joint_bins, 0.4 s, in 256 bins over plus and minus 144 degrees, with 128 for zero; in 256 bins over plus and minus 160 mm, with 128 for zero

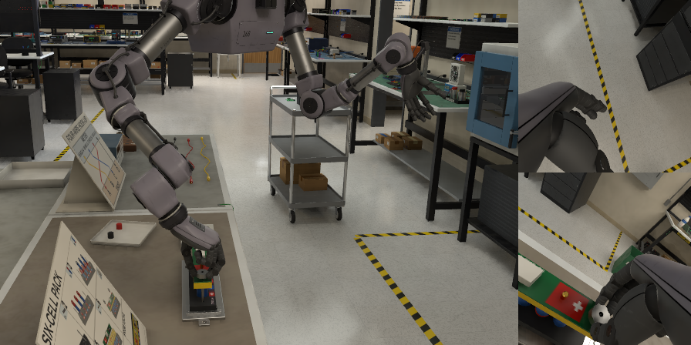R joints -19 54 78 96 -46 -73, 307 -543 105, -2 -1 -100, 77 64 -2, 19, tips 14 30 124, 22 65 126, 5 63 125, -11 40 62, -27 38 57. L joints 17 0 114 -20 -106 141, 526 348 388, 81 -4 -58, 44 -61 66, 96, tips 15 12 123, 26 -105 124, 5 -106 125, -16 -106 122, -40 -102 103. Torso joints 766. Base. Camera 1031 -1406 672, -53 80 -29, 83 56 2

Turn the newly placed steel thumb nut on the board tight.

119 125 137 96 145 176 10 128 128 128 128 127 128 128 128 128 128 128 126 128 128 126 128 128 128 128 128 128 255 128 128 128 128 128 128 128 128 128 128 128 128 128 128 128 128 128 128 128
